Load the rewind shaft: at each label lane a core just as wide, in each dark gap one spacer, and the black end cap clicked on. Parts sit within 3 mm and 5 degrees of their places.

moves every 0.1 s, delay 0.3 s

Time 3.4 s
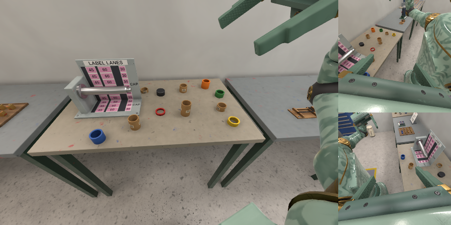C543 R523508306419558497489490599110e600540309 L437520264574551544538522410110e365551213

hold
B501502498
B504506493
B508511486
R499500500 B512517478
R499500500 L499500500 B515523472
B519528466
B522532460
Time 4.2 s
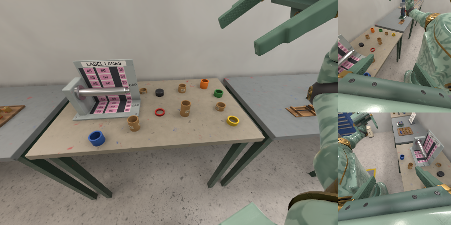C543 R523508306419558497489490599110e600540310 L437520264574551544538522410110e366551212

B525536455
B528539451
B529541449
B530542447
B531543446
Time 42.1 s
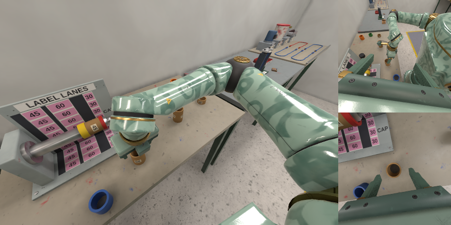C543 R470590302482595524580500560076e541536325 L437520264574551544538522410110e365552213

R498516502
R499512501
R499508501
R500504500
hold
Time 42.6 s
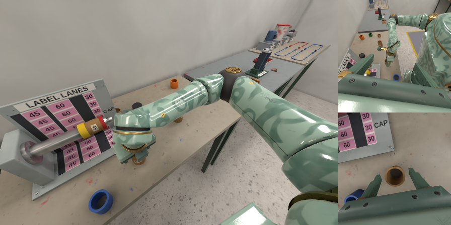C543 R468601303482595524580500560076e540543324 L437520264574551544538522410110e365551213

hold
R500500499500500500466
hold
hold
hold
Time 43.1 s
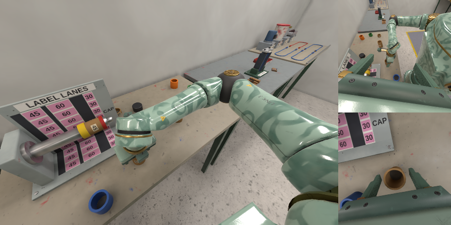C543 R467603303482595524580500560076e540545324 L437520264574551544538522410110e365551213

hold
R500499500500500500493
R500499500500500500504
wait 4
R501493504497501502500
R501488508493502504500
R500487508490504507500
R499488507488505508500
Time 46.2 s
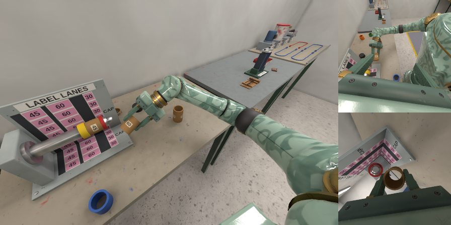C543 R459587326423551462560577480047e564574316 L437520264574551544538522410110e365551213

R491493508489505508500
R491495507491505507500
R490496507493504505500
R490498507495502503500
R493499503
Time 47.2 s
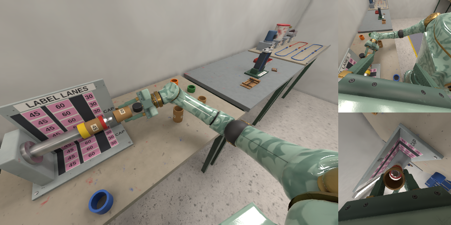C543 R451582334409520463538576448047e557583311 L437520264574551544538522410110e366551213

R485498488
R488498490
R490499491
R489500490
R486500488
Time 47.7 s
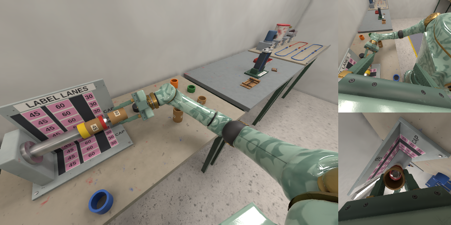C543 R446582331409521464538576447047e555583311 L437520264574551544538522410110e366551213

R482499486
R481499485
R481499485e485505495
R484499487
R487499489
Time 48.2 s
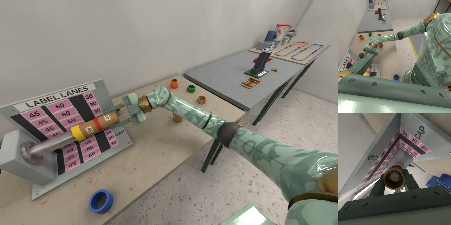C543 R439582325409521464538576447047e550584310 L437520264574551544538522410110e365551213

hold
R498498497
hold
hold
hold
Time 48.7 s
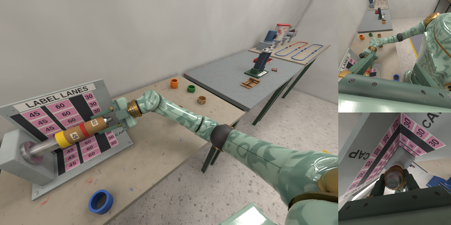C543 R431582320409521464539576447047e544586308 L437520263574551544538522410110e366551213

R501499499500500501528
hold
hold
hold
R500500500
hold
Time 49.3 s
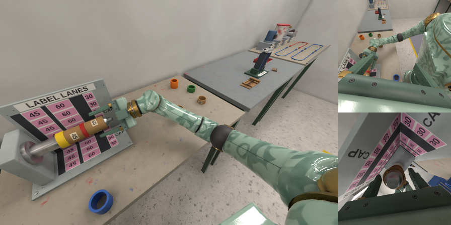C543 R431582320409521464538576447076e544586308 L437520264574551544538522410110e365551213

hold
R501495491503498499500
R502491483507496497500
R503492481511494496500
R504496482513492495500
R504499482515491495500
R504500482515490495500
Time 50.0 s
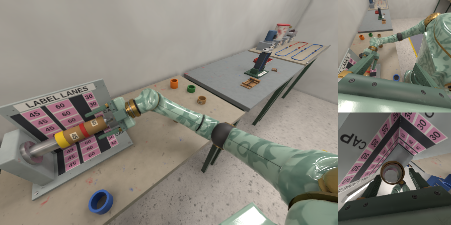C543 R431580315411526462542578454076e545585309 L437520264574551544538522410110e365551213

R505502482516490495500
R506504482516490494500
R506506482516490494500
R506507483516490494500
R506508484516490495500
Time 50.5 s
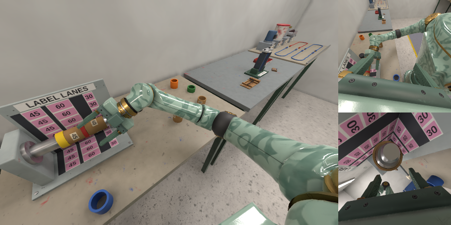C543 R433580306421545458555582485076e544576315 L437520264574551544538522410110e366551213

R506507484515490495500
R506507484515490494500
R506508484516491494500
R506508484516491495500
R507507483516490495500
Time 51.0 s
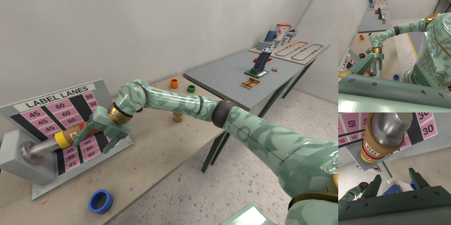C543 R436584297435564460563575519076e542567319 L437520264574551544538522410110e365551213

R507507484516490494500
R507507484516490494500
R507506484515490494500
R508506484515491495500
R508505484516491495500
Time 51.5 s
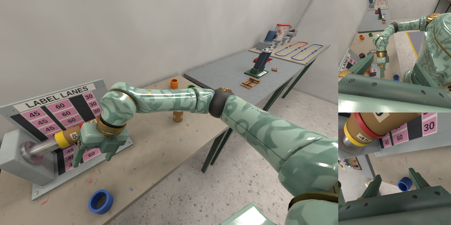C543 R439588289449581471564558550076e537557321 L437520264574551544538522410110e365551213

R508504484516490494500
R508503483516490494500
R508503484516491495500
R508504484515491495500
R508504484515491495500
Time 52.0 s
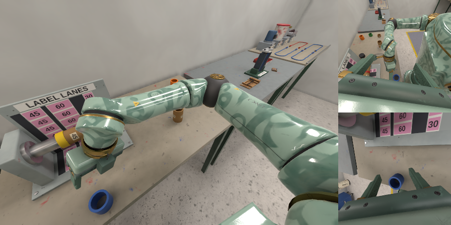C543 R443591281462592488557534575076e528546321 L437520264574551544538522410110e365551213

R507503485513492495500
R507503486511493496500
R507504485508495497500
R506504484506496498500
R504502489
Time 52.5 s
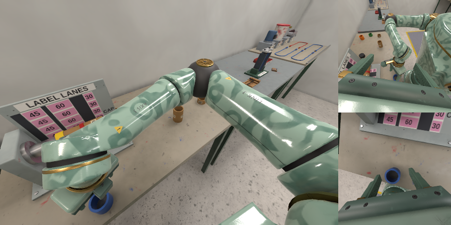C543 R447593273470595508546507589076e517535317 L437520264574551544538522410110e366551213

hold
hold
hold
R498508500
R496517501
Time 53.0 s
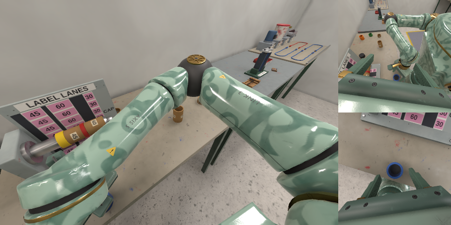C543 R449594268472595513542500591076e511531313 L437520264574551544538522410110e365551213

R496521502499500499500
R496521502
R497519501
R498516501
R498512500
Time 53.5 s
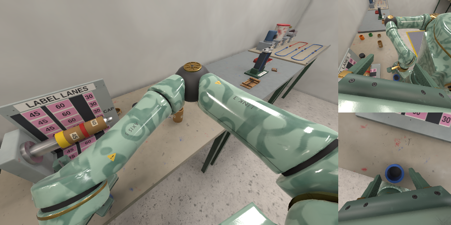C543 R447601268473596512542500591076e510535313 L437520264574551544538522410110e366551213

R499508500
R499504500
R500501500
hold
R501499499500501500465
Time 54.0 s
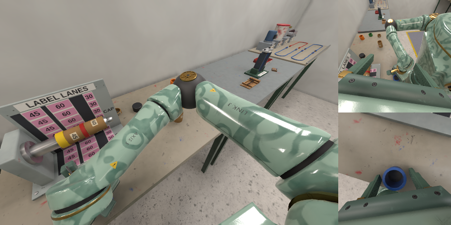C543 R446608269473596512542500591076e509540312 L437520264574551544538522410110e366551213

hold
hold
hold
hold
hold
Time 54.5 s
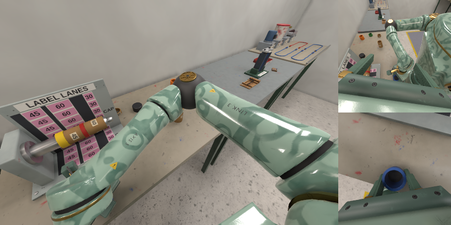C543 R446608269473596513543500590052e509540312 L437520264574551544538522410110e366551213

R502491508498501501500
R505483516495503502500
R506481520490506504500
R506484519487509505500
R505487519486510505500
R504488520485511505500
R504491521484511506500
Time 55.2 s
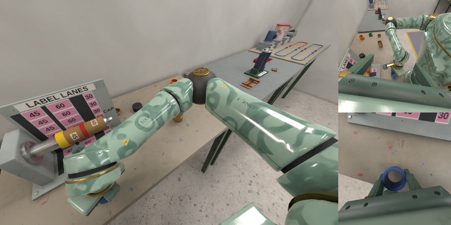C543 R448602275470595504548511587052e517540317 L437520264574551544538522410110e365552213

R505492521484510506500
R505493521485510506500
R504494521485510505500
R504494521484510505500
R505494521484510506500
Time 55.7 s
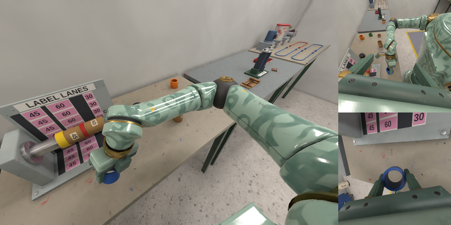C543 R451597286459590485561539569052e537549323 L437520263574551544538522410110e365552213

R505494521484510506500
R505494520484510506500
R505493520484509506500
R505493521484510506500
R504493521485510506500
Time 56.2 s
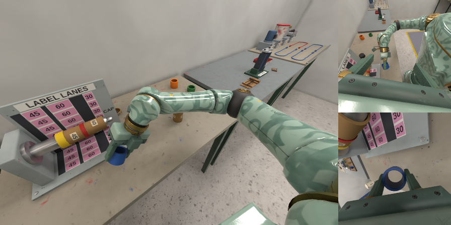C543 R453594297446578469566562542052e552559323 L437520263574551544538522410110e365551213

R504493520484510506500
R503493520484509506500
R502493521484509506500
R500492521484509506500
R499491522484509506500
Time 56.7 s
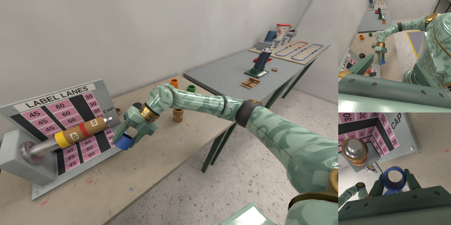C543 R456591308431561460563577509052e563567319 L437520264574551544538522410110e365551213

R498491522484509506500
R496492521484510506500
R494492519484509506500
R492492518485509506500
R489492517487508505500
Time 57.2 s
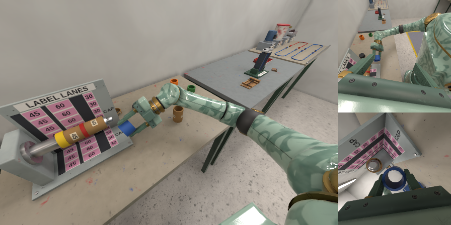C543 R456587320419540458552582476052e566574315 L437520264574551544538522410110e365551213

R486492515490506504500
R485492512493504503500
R485494508496503502500
R490496504
hold
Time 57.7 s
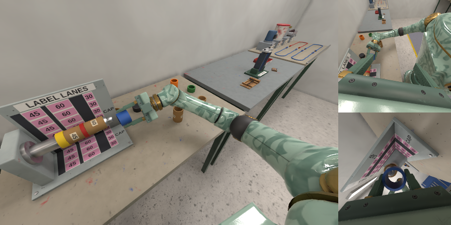C543 R450583330410522462540577450052e561579313 L437520264574551544538522410110e365551213

hold
R501500499
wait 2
R493499494
R486500489499499499500
R484500488
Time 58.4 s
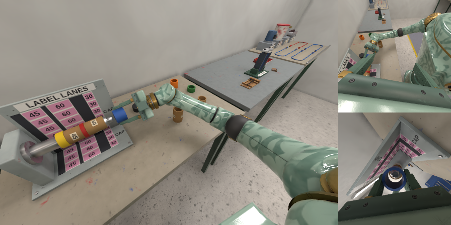C543 R447582331409520464538576448052e557579314 L437520264574551544538522410110e365551213

R488500490500500500500
R489499491
R489499491
R485499488
R482500486
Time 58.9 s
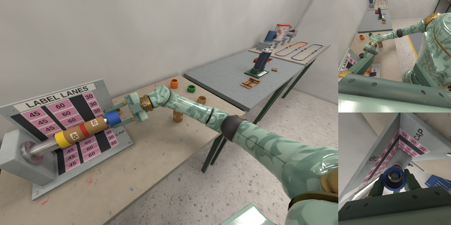C543 R441582327410521463539576448052e553580313 L437520264574551544538522410110e366551213

R484500487
R488499489
R493499493
hold
hold
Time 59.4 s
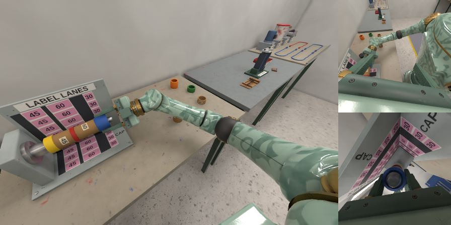C543 R433582321409521463539576448052e548580313 L437520264574551544538522410110e366551213

hold
R501500500500500500524
hold
hold
hold
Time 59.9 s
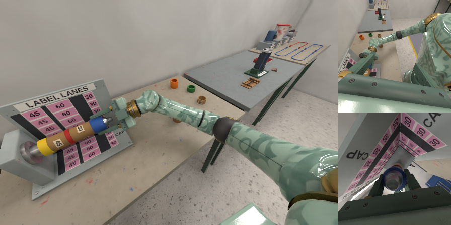C543 R431582320409521463539576448052e546580313 L437520264574551544538522410110e366551213

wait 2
R511499507501500499500
R522499515502500498500
R532498521505500495500
R538499523508500491500
R541500525511500488500
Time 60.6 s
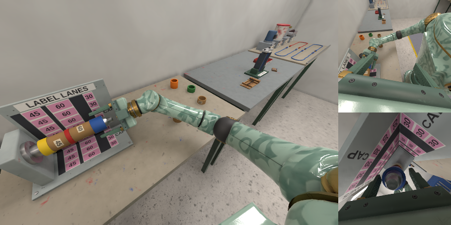C543 R433583321410522463539576448076e548580313 L437520264574551544538522410110e366551213

R541501526513500486500
R541501526513499486500
R542500526513499486500
R542500526514500485500
R542500526514500485500
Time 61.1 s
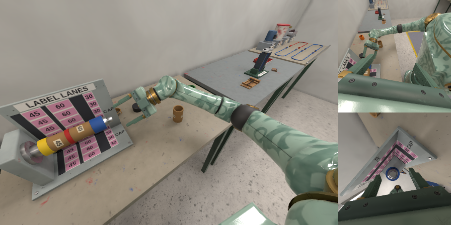C543 R452582333415542469552575460076e562569318 L437520264574551544538522410110e365551213

R542500526513500485500
R542500526512500485500
R542500526513500485500
R541501525513500486500
R541502525513500485500
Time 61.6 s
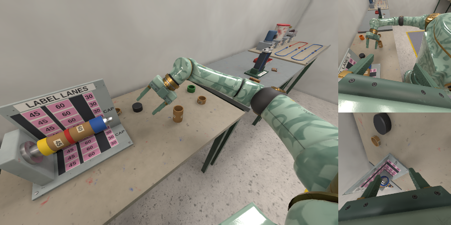C543 R475582347430568481571567477076e574555321 L437520264574551544538522410110e365552213

R541503525513500485500
R541504525513500485500
R541506525512500485500
R541508525512500485500
R540509525513500485500
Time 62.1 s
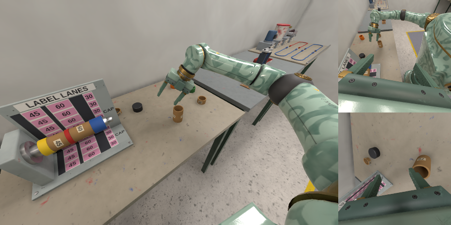C543 R497583361451587500587549491076e582544319 L437520264574551544538522410110e365552213

R540510525513500485500
R539510524512500486500
R538511524512500486500
R537511523512500486500
R535510522510500488500
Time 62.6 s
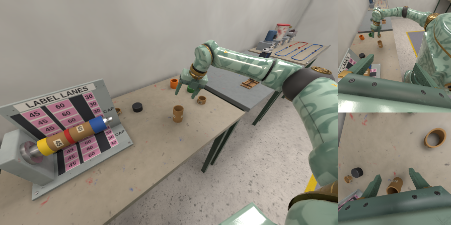C543 R519587374476595520597525499076e588539317 L437520264574551544538522410110e365551213

R532509520507501491500
R526508516505500495500
R520506512503500498500
R511503506
R503500502
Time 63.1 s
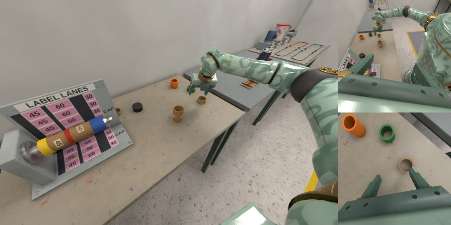C543 R539593386498593537600502502076e591539315 L437520264574551544538522410110e365551213

R500499500
hold
R500501499
R502508499
R505515500
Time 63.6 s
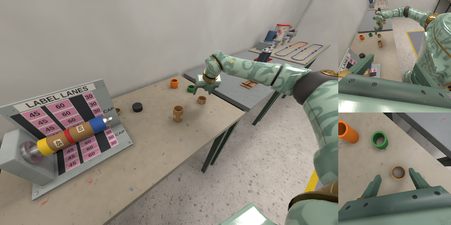C543 R545595389499592539600500502076e593540314 L437520264574551544538522410110e366551213

R505520501
R504521501
R502519501
R501515502
R501511502
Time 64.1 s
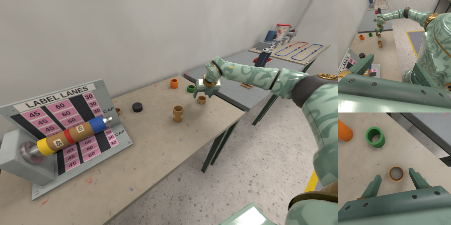C543 R546602389499592539600500502076e593543314 L437520264574551544538522410110e365551213

R500508501
R500504500
hold
hold
R501500499500500500466
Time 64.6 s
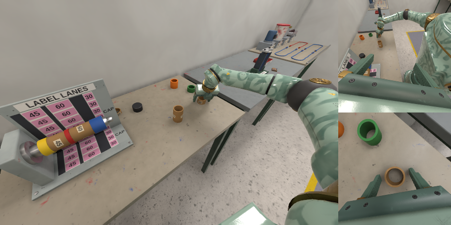C543 R547609390499592539600500502076e592546314 L437520264574551544538522410110e365551213

hold
R500499500
R500499500
hold
R500500499500500500494
hold
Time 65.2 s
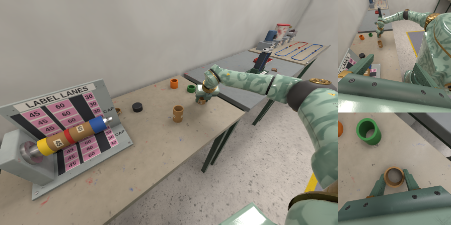C543 R547609390500592539600500502047e592546314 L437520264574551544538522410110e365551213

R500499500
hold
R496495497499500501500
R488489492
R478483487497500504500
R469480482493501508500
R464479480490501512500
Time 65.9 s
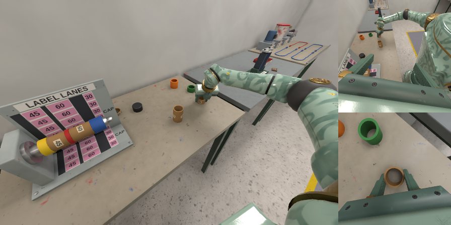C543 R546608389499592538600501502047e592546314 L437520264574551544538522410110e365551213

R463480480489501514500
R464481479488501514500
R464482479488501514500
R463482479488501515500
R462483480488501515500
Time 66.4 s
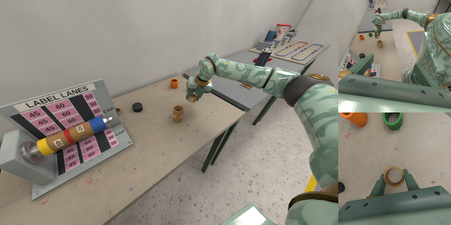C543 R528597380482595525598519498047e589544316 L437520264574551544538522410110e365551213

R462485480488501515500
R461486479488501515500
R461489478488501515500
R462492478489500515500e490509503
R462494477489500515500
